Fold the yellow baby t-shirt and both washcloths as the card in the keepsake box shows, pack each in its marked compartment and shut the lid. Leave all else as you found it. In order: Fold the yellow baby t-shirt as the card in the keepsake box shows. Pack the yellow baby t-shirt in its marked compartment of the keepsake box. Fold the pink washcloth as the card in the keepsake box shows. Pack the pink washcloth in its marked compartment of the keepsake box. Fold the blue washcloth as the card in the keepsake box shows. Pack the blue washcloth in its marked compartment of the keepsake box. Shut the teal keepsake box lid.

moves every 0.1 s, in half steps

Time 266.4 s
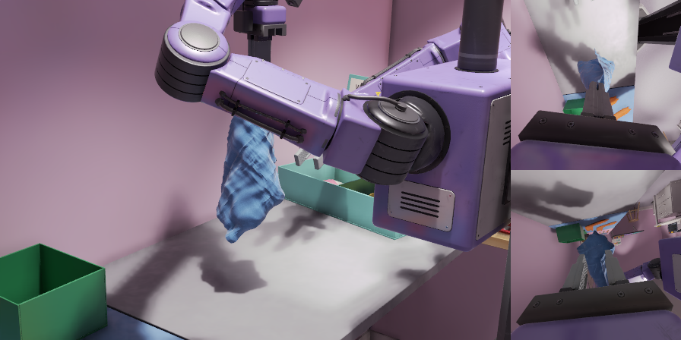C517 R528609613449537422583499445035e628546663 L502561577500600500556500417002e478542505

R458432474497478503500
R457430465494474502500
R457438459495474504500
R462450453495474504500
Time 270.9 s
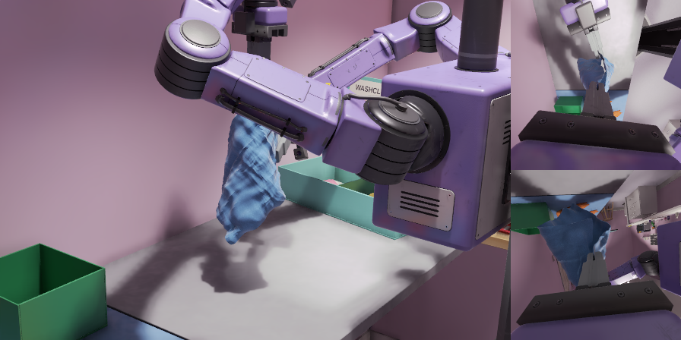C517 R509597582472532410595500470002e596543655 L502562577500600500570500429002e479541504

R502498506502502499500 L500502500500456500500
R502498506504504499500 L500504500500456500500
R502500506 L500502500500456500500
R502500506 L500502500500456500500e504492494
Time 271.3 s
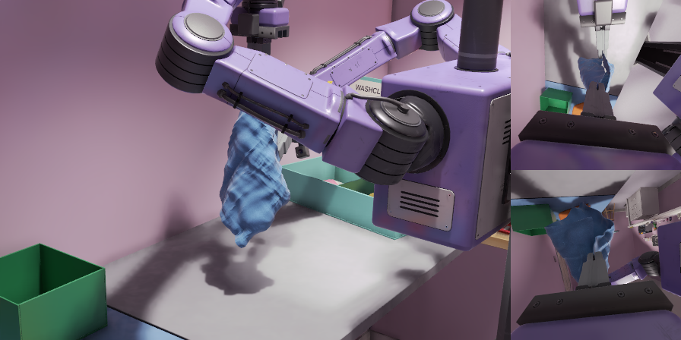C517 R510597583471534411595500469002e598541655 L502562577500600500586500449002e480538502

R502500506502502499500 L500502500500456500500
R502498506502502499500 L500502500500456500500
R502498506502504499500 L500502500500456500500
R504498505502504499500 L500502500500456500500
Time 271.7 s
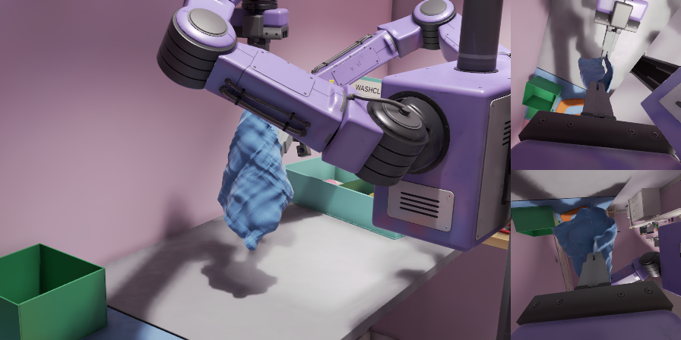C517 R510597584469535411595500468002e599541655 L502563577500600500596500472002e480536501

R504500505504504499500 L500502500500456500500
R504500505 L500502500500456500500
R502500506 L500502500500454500500
R502500506502502499500 L499502498500456500500
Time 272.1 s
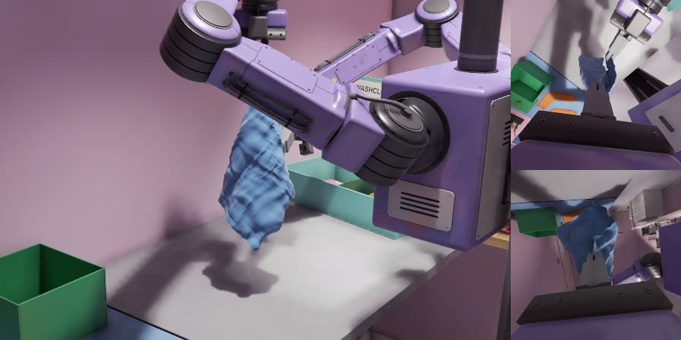C517 R511597585468536412594500466002e600540655 L502563577500600500600500497002e482534499

R504500505502502499500 L502502499500456500500
R504500505504504499500 L502502499500456500500
R504500505 L502502499500456500500e505488496
R504500505504504499500 L500502500500456500500
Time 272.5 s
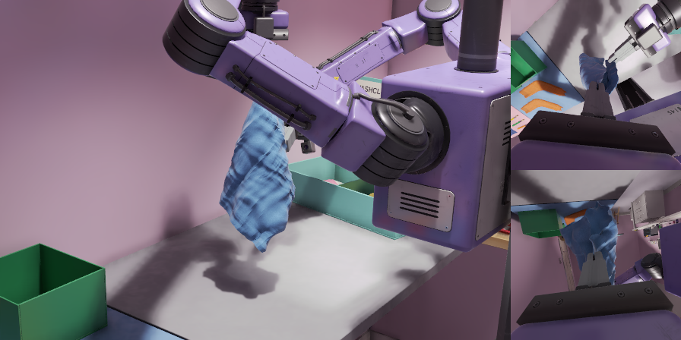C517 R511597586467538414593500464002e601539655 L502563577500600500597500523002e483531498

R504500505 L500502500500456500500
R502500506504502499500 L500502500500456500500
R502500506504502499500 L502500499500456500500
R504498505504502499500 L502500499500456500500
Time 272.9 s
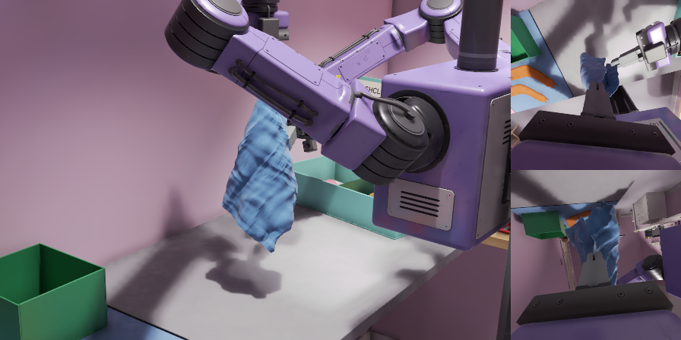C517 R511597587466540415593500463002e602537655 L502564577500600500589500546002e484529497

R503500503503504497500 L501500497500456500500
R503500503 L501500497500454500500
R503500503504504499500 L502500499500456500500
R503500503504502499500 L502502499498456501500e510488497
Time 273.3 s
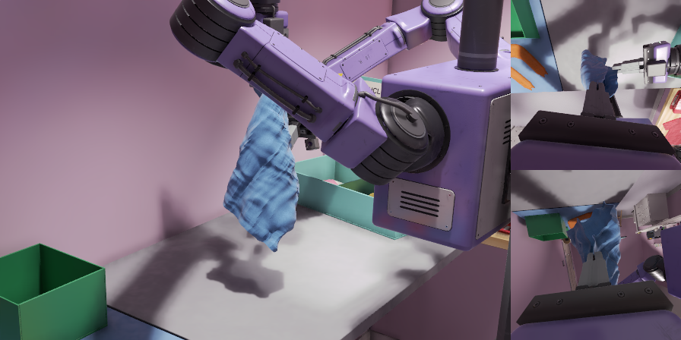C517 R512597587465541416592500462002e603536655 L502564577500600500574500568002e486526496

R504500505504502499500 L502502499500456500500
R504500505504502499500 L502502499500456500500
R504500505504502499500 L501500497500456500500
R504500505504504499500 L501500497500456500500
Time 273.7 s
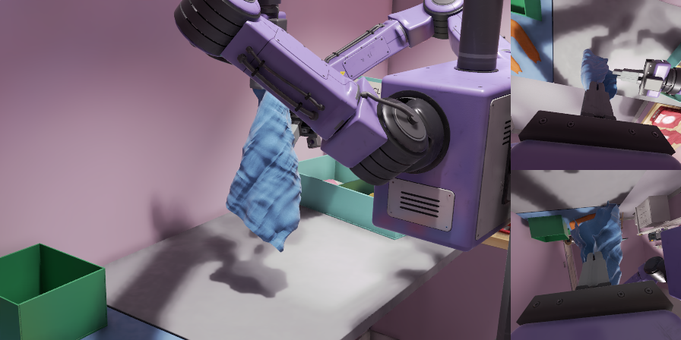C517 R512597588464544417592500461002e604535654 L502564577500600500554500584002e488524495

R504500505 L501500497500456500500
R504500505504504499500 L502500499500456500500
R504500505 L502502499500456500500
R504498505504502499500 L502502499500454500500
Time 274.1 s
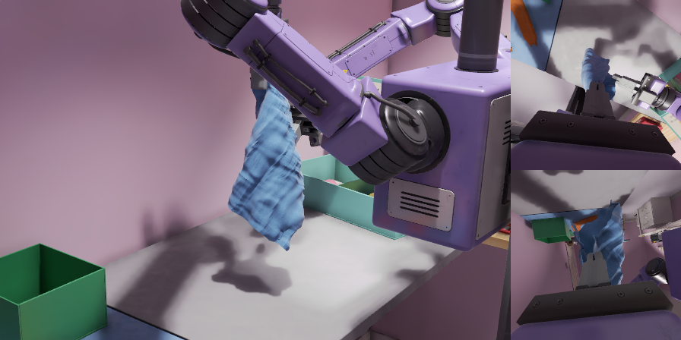C517 R513597589463545419591500459002e605533654 L503564576500600500535500594002e490521494

R506498506503502497500 L502502499500454500500e510488497
R506498506505504496500 L502502499500456500500
R507500508509504495500 L502502499500456500500
R507502510511504494500 L502502499500456500500
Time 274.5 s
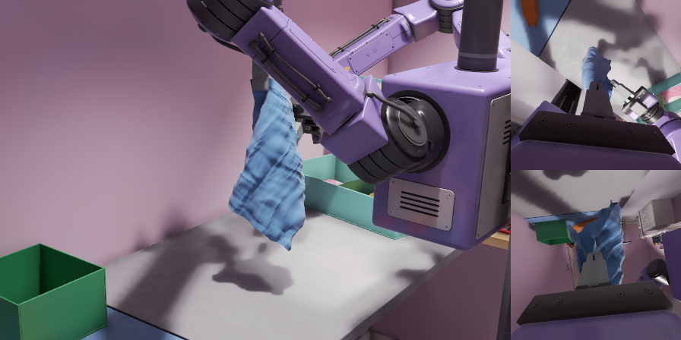C517 R514597590462548421590500457002e606531653 L503565576500600500506500600002e492519493

R507502510513504494500 L502504499500456500500
R509502510513504494500 L502504499500456500500
R510500511513506494500 L502506499500456500500
R511500513513506494500 L502506499500456500500
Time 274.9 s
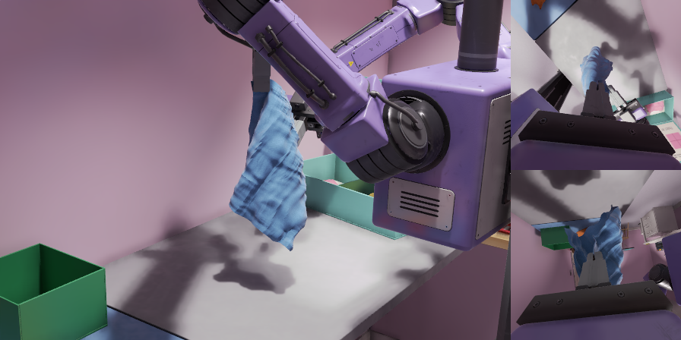C517 R515597592463554425590500456002e607527651 L503565576500600500484500599002e494517493

R511500515513506494500 L504508499500456500500
R513500515510504493500 L504508499500456500500e510490499
R513500515510504493500 L503510501500456500500
R513500515513504494500 L503512501500456500500
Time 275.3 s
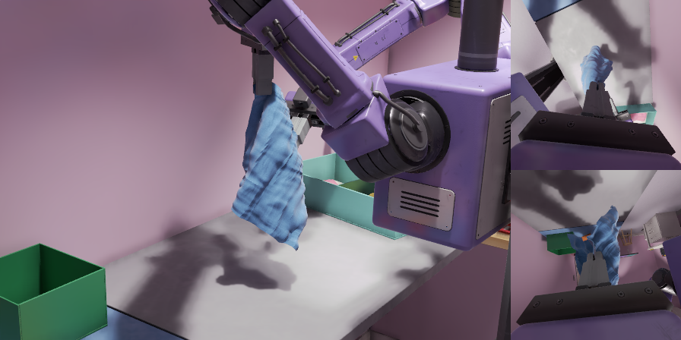C517 R517597594463561430588500453002e609522648 L504567576500600500457500590002e497515492

R516500516513504494500 L503512501500456500500
R518498517513506494500 L504512501500456500500
R519498519513506494500 L504514501500456500500
R519498519514506491500 L504516501500456500500
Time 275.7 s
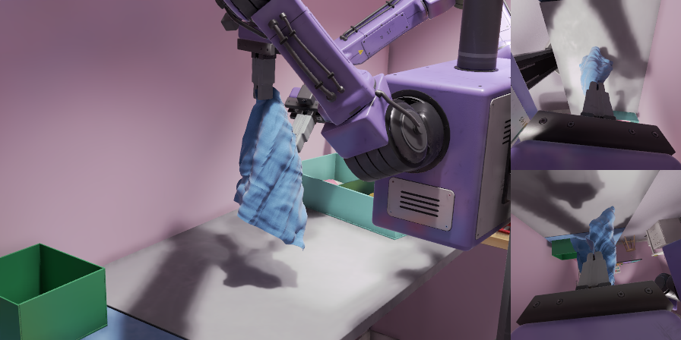C517 R520597597463566435587500450002e612518644 L504569576500600500438500578002e499512493

R522500522517504488500e509460457 L506520500500464500500
R527502525524504484500 L508524499500472500500
R533502531529506480500 L513534500500482500500
R539500538535506478500 L518544498500486500500
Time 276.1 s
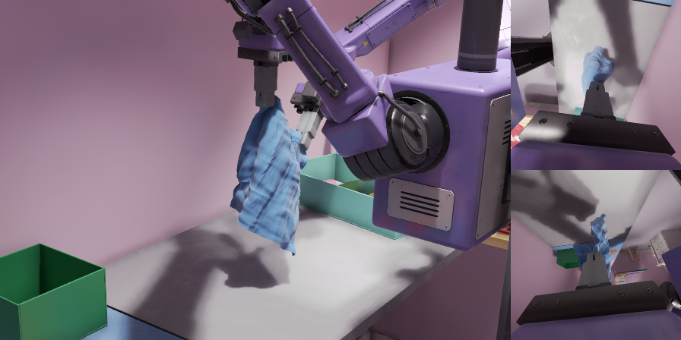C517 R523597601466575444585500448002e613510636 L505572577500600500423500564002e501511493

R545498542536508476500 L523554499500490500500e492506507
R547498542536506476500 L525558500500492500500
R546498540536506476500 L526558502502492499500
R543498535536506476500 L525554500
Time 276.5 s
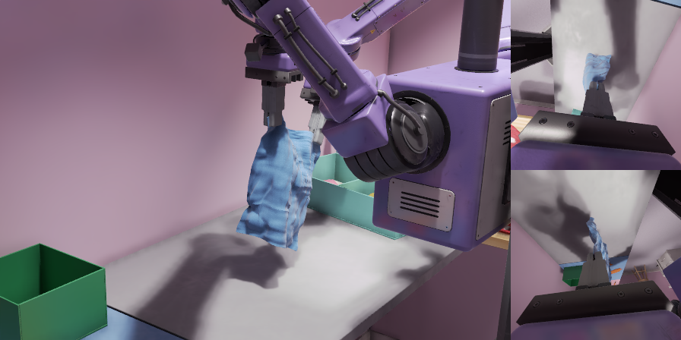C517 R532597608476590464583500445002e615502623 L509582577500600500419500559002e500512495

R541498531538504475500e495472420 L523552501500496500500
R540496525538502473500e496482449 L523548499500498500500
R536496522538500473500e500492475 L521546501
R534494521536500474500e499496492 L521542501
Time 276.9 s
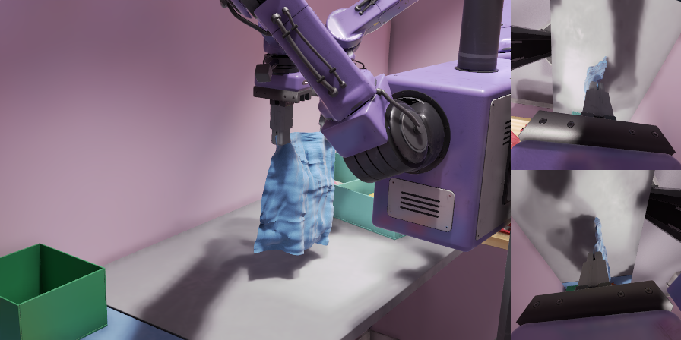C517 R538597613489598485582501443002e615499613 L513591577500600500418500557002e499512497

R526496517529500478500e498498494 L518534503
R520494510522500484500e496498493 L513526500
R510496505514500491500e496500495 L508514499
R505498503
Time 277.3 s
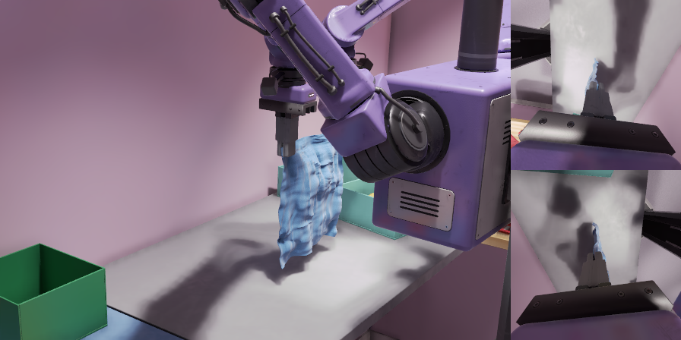C517 R542596615499600500582501443002e615498612 L516596577500600500418500557002e499512500

L502502499
hold
hold
hold
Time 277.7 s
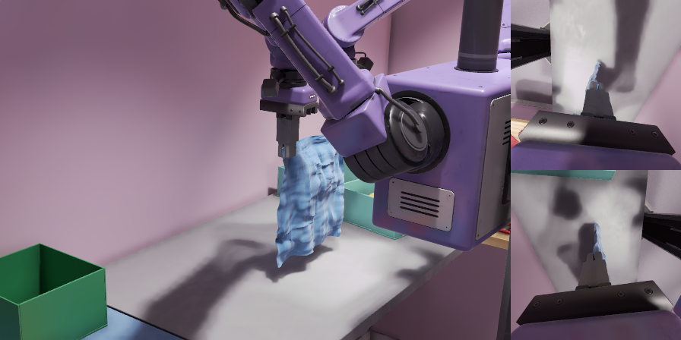C517 R542596616499600501582501443002e615498612 L516596577500600500418500557002e499512500

hold
hold
hold
hold
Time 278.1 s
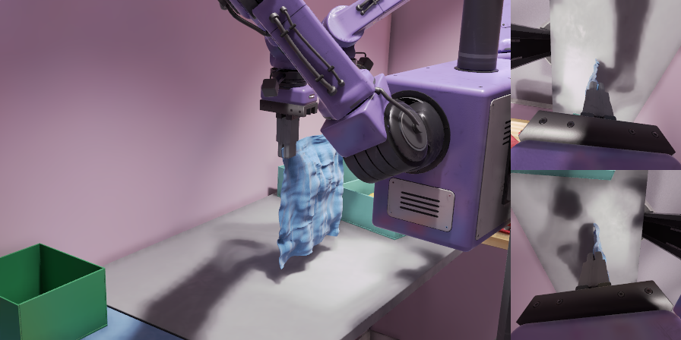C517 R542596615499600501582501443002e615498612 L516596577500600500418500557002e499512500

hold
hold
hold
hold
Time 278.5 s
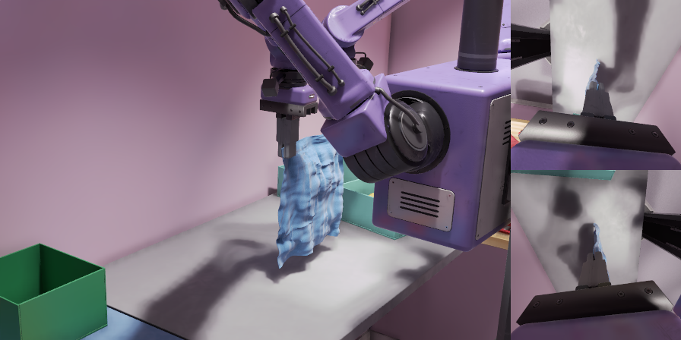C517 R542596615499600501582501443002e615498612 L516596577500600500418500557002e499512500

hold
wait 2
R513510494e507500508 L507510489
R526520489499502498500e512504517 L515520481499498498500
R532536488496502495500e505510534 L517536475496498495500
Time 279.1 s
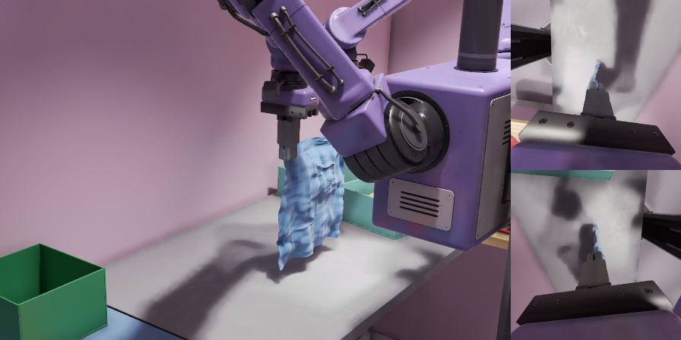C517 R543597615500600501582501443002e616498613 L516597576500600500418500557002e499513499

R525546492493502490500e486518549 L515546481493498492500
R506554500488500483500e455528555 L502554493489498485500
R489558510484500478500e433534553 L488558508485500480500
R475558519485500480500 L475558519485500480500
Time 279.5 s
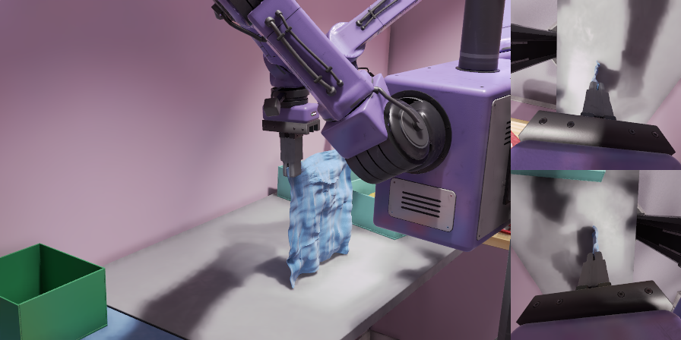C517 R546605614508600495582491443002e610502621 L518605574507600495418509556002e495516502

R466556524489500485500 L466556524488500483500
R461554527492500488500 L461554527492500488500
R459552530493500492500 L457550529494500489500
R454550534493500492500 L454550532495500491500
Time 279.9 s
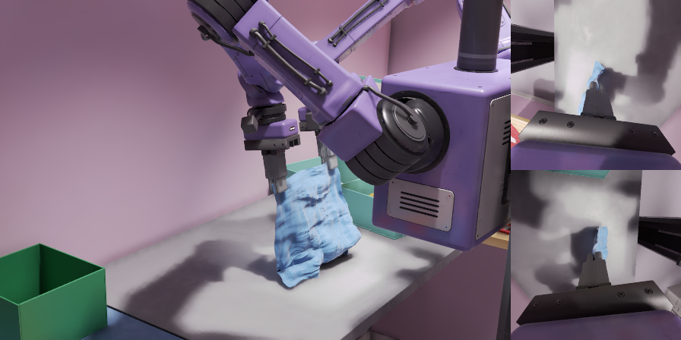C517 R540614618517598489581480444002e597509626 L512614578516598489419520556002e490523510

R451550537493500492500 L450550535495500491500e474550542
R451552537495500491500 L451552537494500494500e476552543
R452554534496500495500 L450552535496498495500e480550542
R454554534 L452554534
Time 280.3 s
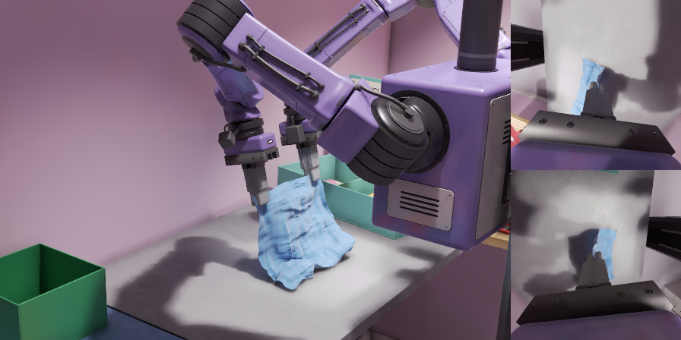C517 R533622624521597486579475445002e586519631 L504622583521597486420525555002e486531517

R454552532 L454552532499500498500
R454552534500500500500 L454554532
R454554534 L454554532500500500500
R454556534 L454556534
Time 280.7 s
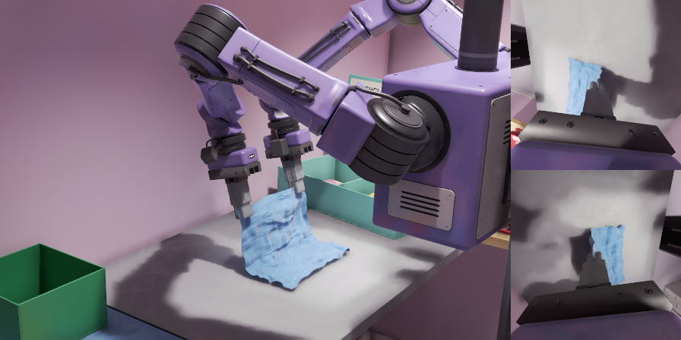C517 R525631629522596485579474445002e578528633 L497631588522596485421527555002e484539524

R454556532 L454554534
R454554532 L454554534
R454554534501500504500 L454554534503500501500
R454554534504500505500 L454556534503500503500
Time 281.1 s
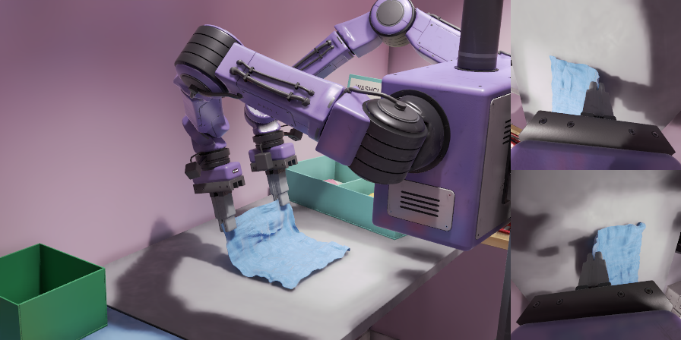C517 R517640634522596485579473445002e572539634 L489640594522596485421527555002e484547530

R454556534 L454556532504500505500
R452556534504500505500 L452556532504500507500e503556528
R450554535504500507500 L450554535504500507500
R447548538507502510500 L449548537507500508500
